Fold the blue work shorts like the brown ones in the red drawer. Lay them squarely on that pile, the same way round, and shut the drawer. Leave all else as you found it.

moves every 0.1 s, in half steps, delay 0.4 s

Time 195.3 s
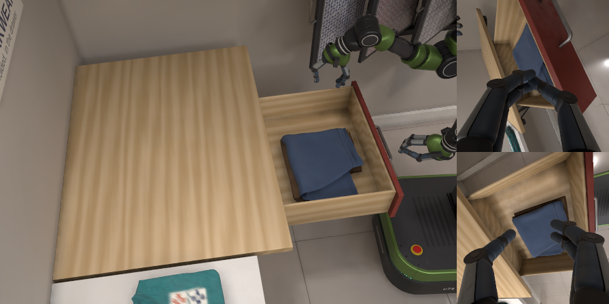C552 R571785547488599502598512485057t500463646i512536647m488536647e670773554 L628807485432560542547580462000t500501644i512496645m488496646e726762418

R510476501 L516550499510464513500
R510478501 L514560501509464511500
R508480502 L513562502506466510500i500501500
R508480502 L510560501505470509500
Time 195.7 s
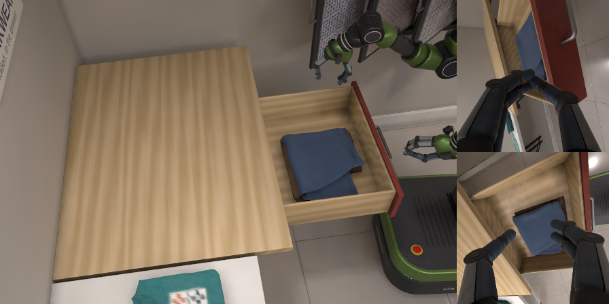C552 R572782547488599502598512485057t500463646i512536647m488536647e670773553 L631809484420553529548584476000t500503644i512494646m488495646e721759406

R507482500 L508554502505474509500
R507486500 L506546501506480506500
R506488501 L506536501505484504500m500502500
L504526502502488503500
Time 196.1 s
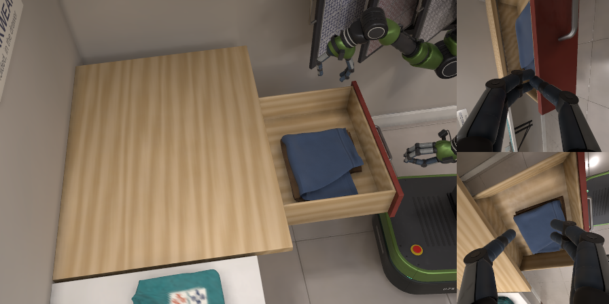C552 R574778547486599502598514485057t500463646i512536647m488536647e670773553 L633819484413547514546588489000t500503644i512494646m488495646e709761401

R503494501 L503516501501492502500
Lm500502499
R503498501
hold
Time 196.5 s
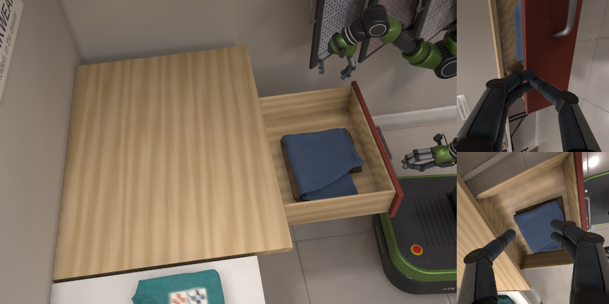C552 R574776548486599502598514485057t500463646i512536647m488536647e669773553 L634826484410544506543590497000t500503644i512494646m488495646e703763403

L503500501
hold
hold
R503504501 L500504500
R503514501e502516499 L500516500e500516500
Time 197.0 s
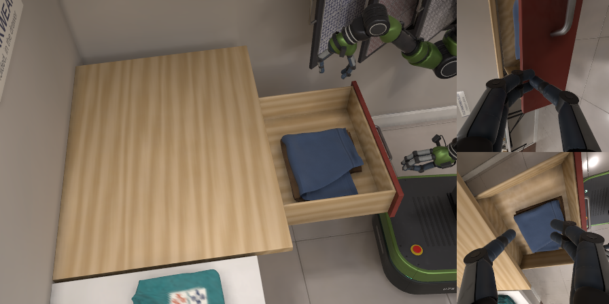C552 R574775548486599502598514485057t500463646i512536647m488536647e669773553 L634828484410543503543590499000t500504644i512494646m488496646e701764404

R503532501e502534499 L501534502e500534500
R503550501e503550501 L503552501e498550501
R500564500e507556500 L503564501e497556502
R500560500e506556501 L502560499e498556501
R502558499e504554500 L501556502e498554501
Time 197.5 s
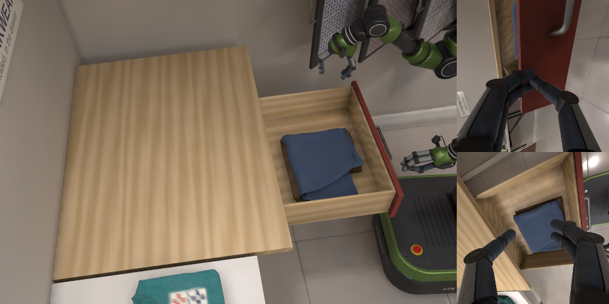C552 R575777548487599502598514485057t500463646i512536647m488536647e669773553 L634830484410543503543590499000t500504644i512494646m488496646e701764404

R503550501e502554499 L501550502e500552500
R503548501e500552500 L503548501e500552500
R503538501e493552500 L502540499e501550497
Re492536498 L502524499e500536496
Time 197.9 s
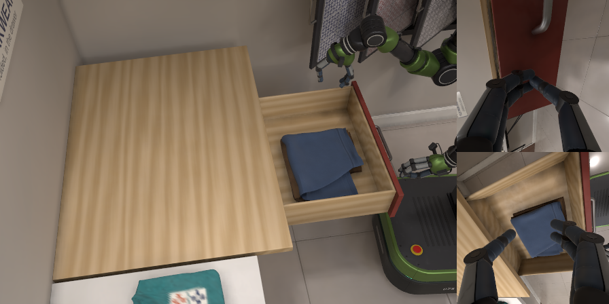C552 R574787548487599502598514485057t500463646i512536647m488536647e670782553 L634840484410543503543590498000t500504644i512494646m488496646e701773404

hold
hold
R503502501
hold
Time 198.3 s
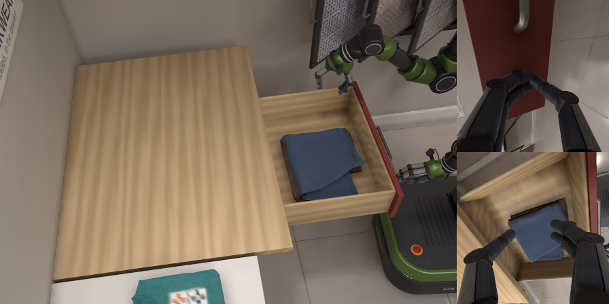C552 R575795548487599502598514485057t500463646i512536647m488536647e670790553 L634848484410543503543590498000t500504644i512494646m488496646e701782404

hold
hold
L493500500501500502500
L484502501
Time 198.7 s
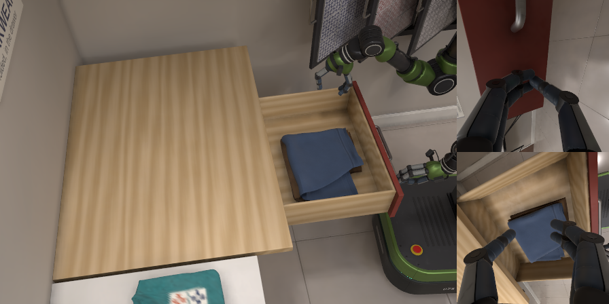C552 R575795548486599502598514485057t500463646i512536647m488536647e669793553 L634848484410543503543590499000t500504644i512494646m488496646e701784404

L474502500501498502500
L469500500
L468498498
L470498497
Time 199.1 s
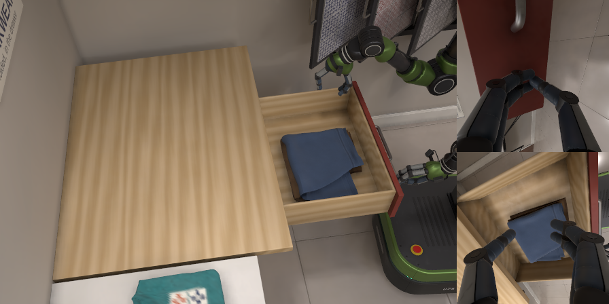C552 R575795548487599502598514485057t500463646i512536647m488536647e669793553 L633848484410543503543590499000t500504644i512494646m488496646e701784404

L475500497
L480500498
L483500499
L483500499t500498500
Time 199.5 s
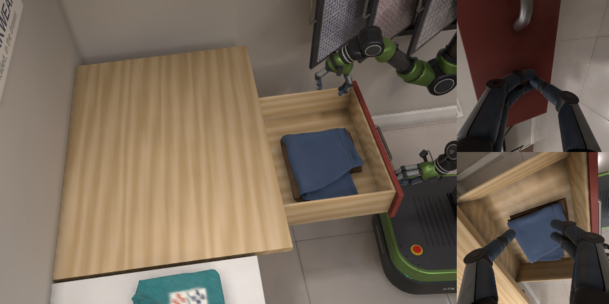C552 R575795548487599502598514485057t500463646i512536647m488536647e669793553 L628848483409542502542591499000t500504644i512494646m488496646e705785407

L483500499
L483500499
L480500498
L476498499t500499499m500499500
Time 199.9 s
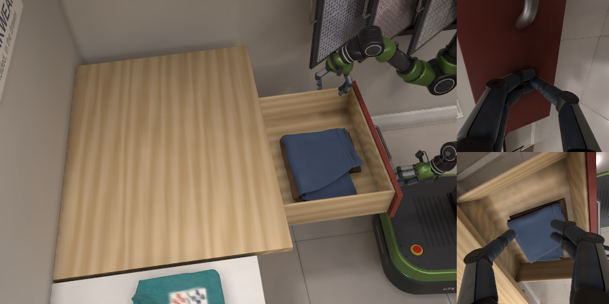C552 R575795548486599502598514485057t500463646i512536647m488536647e669793553 L625848483409542502542591499000t500504644i512495646m488497645e708785410

L470500497
L466500498
L460500496
L455498495m500499501
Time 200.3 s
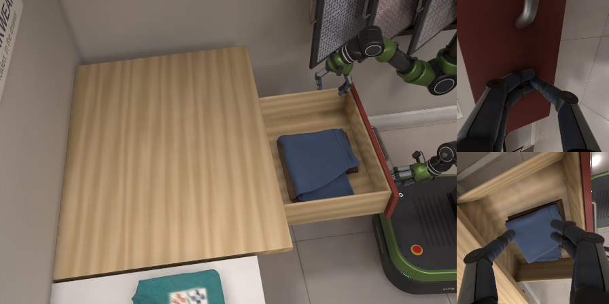C552 R575795548487599502598514485057t500463646i512536647m488536647e669793553 L622848483409542502542591499000t500504645i512494646m488497645e710786412

L450498495
L447498495
L445500494
L443500495
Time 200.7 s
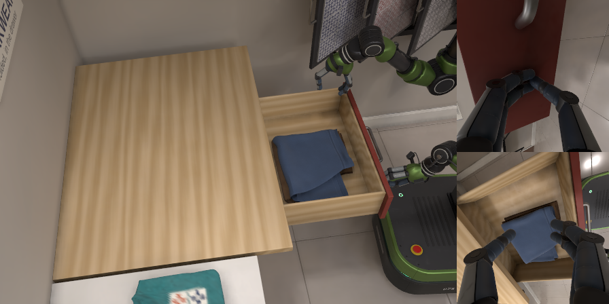C552 R575795548487599502598514485057t500463646i512536647m488536647e669793553 L616848482409542502542591499000t500504644i512495646m488497645e711787416

L443500495m500498501
L443498495
L443498495
L443498495t500500499
